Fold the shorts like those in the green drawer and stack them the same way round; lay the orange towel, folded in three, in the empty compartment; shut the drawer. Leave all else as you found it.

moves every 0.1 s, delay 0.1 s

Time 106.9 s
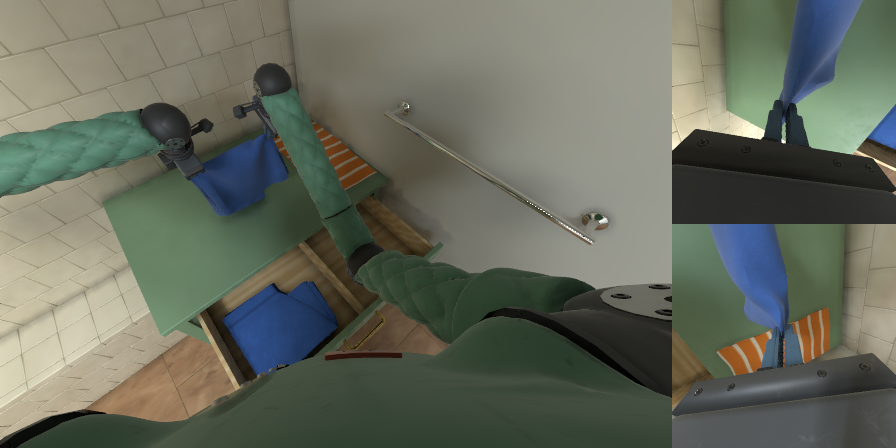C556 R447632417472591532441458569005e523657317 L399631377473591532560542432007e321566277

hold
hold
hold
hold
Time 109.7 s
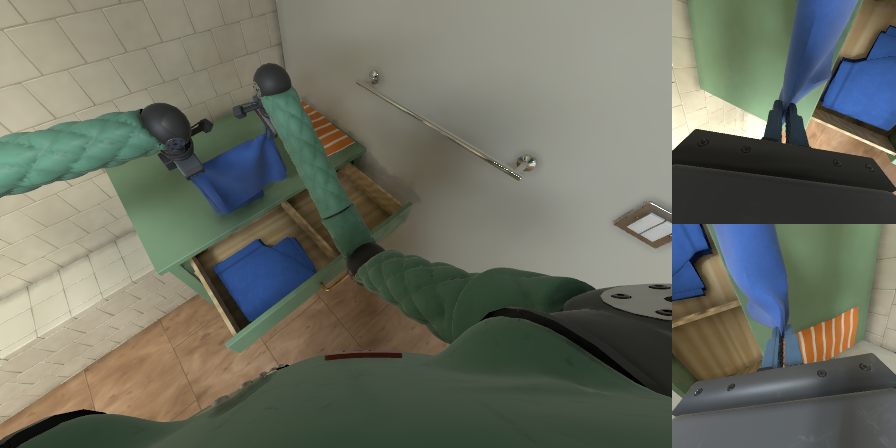C556 R447632417473591531441458569005e523656317 L399632376473591532560542432007e321566276

hold
hold
hold
R501499500500500500500
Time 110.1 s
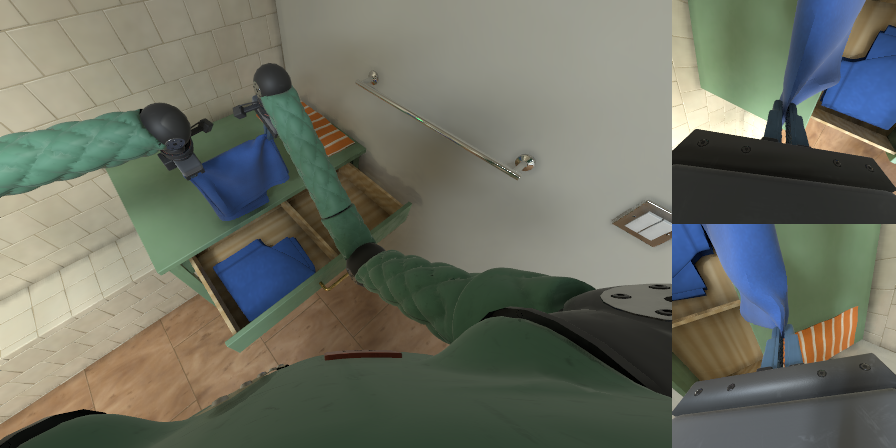C556 R447632417472591532441458569005e522657318 L399631377473591532560542432007e320566277

hold
R502497498
hold
hold
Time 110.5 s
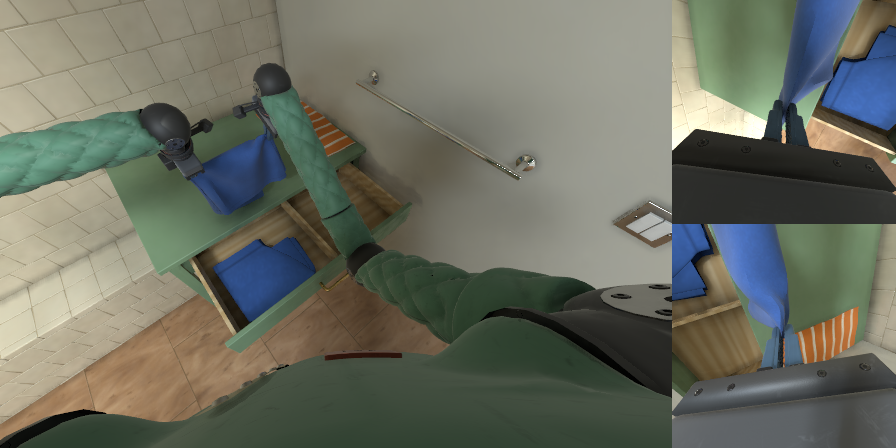C556 R447632417473591531441458569005e523656318 L399632376473591532560542432007e321566276

hold
hold
hold
hold
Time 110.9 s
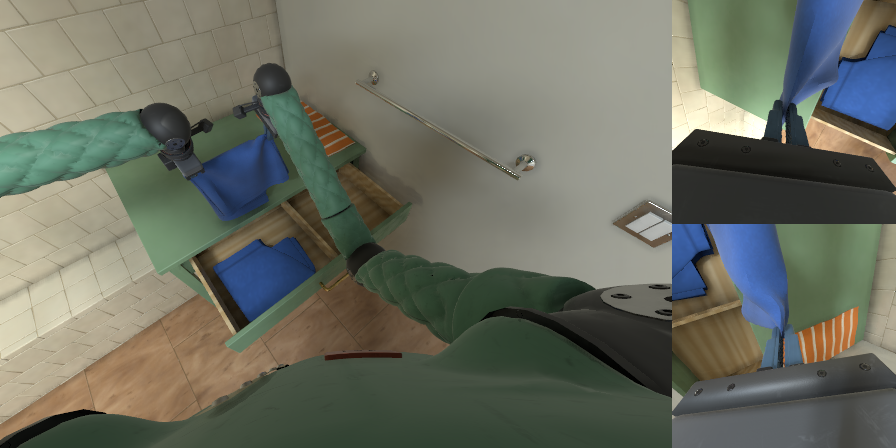C556 R447632417473591531441458569005e523656318 L399632377473591532560542432007e320566277

hold
hold
hold
hold
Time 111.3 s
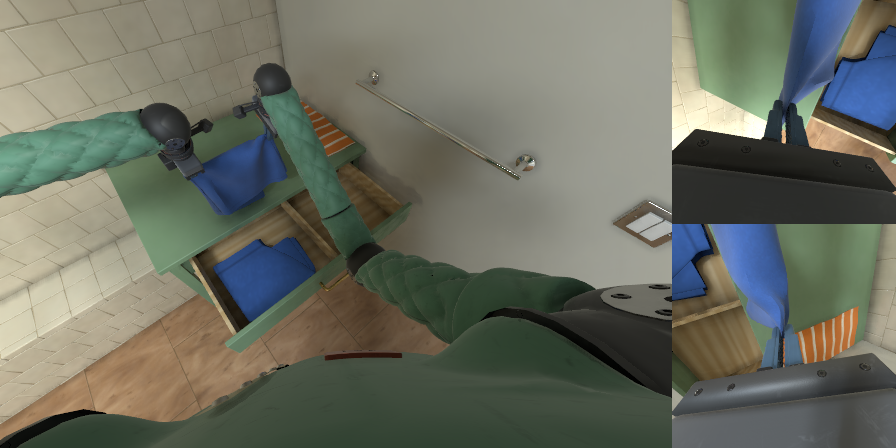C556 R447632417473591531441458569005e523656318 L399632377473591532560542432007e320566277

hold
hold
hold
hold
